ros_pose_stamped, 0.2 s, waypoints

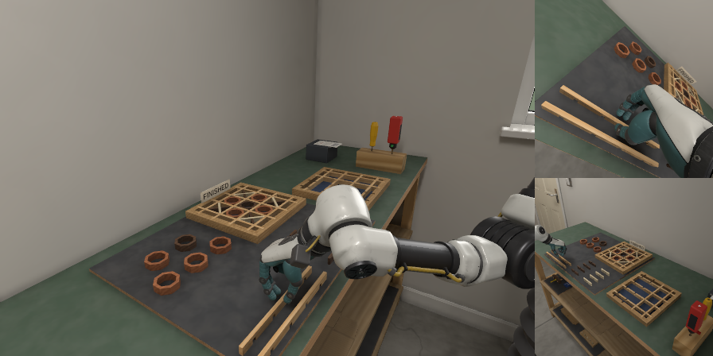R 568 -252 43, 0 0 -100, 69 -72 0, 13, tips 15 33 124, 23 61 126, 6 61 125, -10 40 66, -21 39 59. Base. Camera 686 214 469, -19 -91 -36, -98 21 -2
pose: {position: {x: 0.5675, y: -0.2518, z: 0.0426}, orientation: {x: -0.928, y: -0.373, z: 0.000, w: 0.001}}
gripper: {position: 0.0128}
thumb: {thumb_x: 0.0149, thumb_y: 0.0328, thumb_z: 0.1241}
index: {index_x: 0.0233, index_y: 0.0606, index_z: 0.1257}
middle: {middle_x: 0.0064, middle_y: 0.0606, middle_z: 0.1253}
ring: {ring_x: -0.0099, ring_y: 0.0400, ring_z: 0.0661}
little: {little_x: -0.0212, little_y: 0.0393, little_z: 0.0592}
base: {forward: 0.0000, left: 0.0000, turn_left: 0.000}

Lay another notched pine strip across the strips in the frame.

pose: {position: {x: 0.5683, y: -0.2514, z: 0.0333}, orientation: {x: -0.928, y: -0.373, z: -0.001, w: -0.001}}
gripper: {position: 0.0129}
thumb: {thumb_x: 0.0149, thumb_y: 0.0318, thumb_z: 0.1244}
index: {index_x: 0.0233, index_y: 0.0605, index_z: 0.1257}
middle: {middle_x: 0.0057, middle_y: 0.0605, middle_z: 0.1253}
ring: {ring_x: -0.0099, ring_y: 0.0400, ring_z: 0.0658}
little: {little_x: -0.0213, little_y: 0.0398, little_z: 0.0588}
base: {forward: -0.0001, left: 0.0001, turn_left: 0.001}
